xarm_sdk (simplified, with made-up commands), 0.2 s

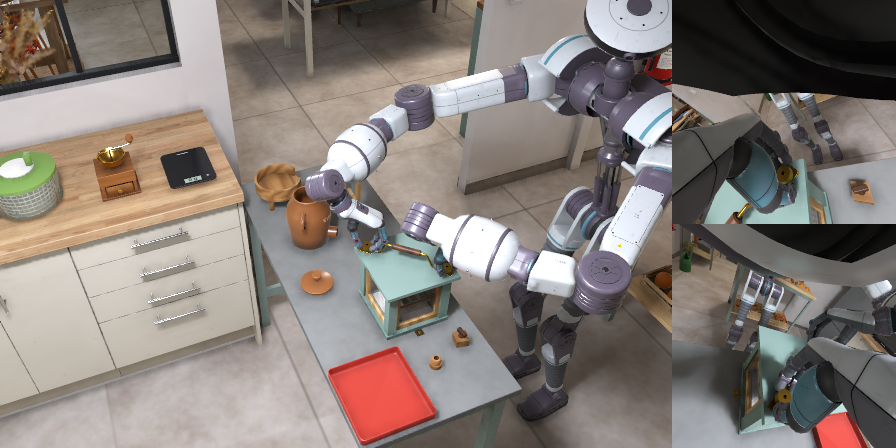R 739 -82 225, 0 1 -100, -87 49 1, 17, tips 22 39 153, 34 76 154, 9 77 154. L 566 92 227, 0 -1 -100, 94 35 0, 31, tips 21 -32 153, 34 -82 155, 9 -83 155. Base. Camera 1320 1166 1514, -27 -70 -66, -93 37 -1
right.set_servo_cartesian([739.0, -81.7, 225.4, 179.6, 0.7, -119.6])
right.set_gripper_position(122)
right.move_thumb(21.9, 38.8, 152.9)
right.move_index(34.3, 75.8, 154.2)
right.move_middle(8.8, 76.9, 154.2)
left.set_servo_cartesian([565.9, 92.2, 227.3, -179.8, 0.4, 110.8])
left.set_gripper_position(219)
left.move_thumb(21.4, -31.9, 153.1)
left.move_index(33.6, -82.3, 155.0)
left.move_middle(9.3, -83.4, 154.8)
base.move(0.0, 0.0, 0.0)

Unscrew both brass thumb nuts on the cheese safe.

right.set_servo_cartesian([738.8, -82.2, 226.4, 179.6, -0.7, -101.6])
right.set_gripper_position(18)
right.move_thumb(21.9, 45.8, 150.9)
right.move_index(33.3, 72.8, 153.2)
right.move_middle(8.8, 73.9, 153.2)
left.set_servo_cartesian([564.8, 89.7, 228.3, -179.7, -0.1, 92.8])
left.set_gripper_position(114)
left.move_thumb(21.4, -41.9, 153.1)
left.move_index(33.6, -76.3, 155.0)
left.move_middle(9.3, -77.4, 154.8)
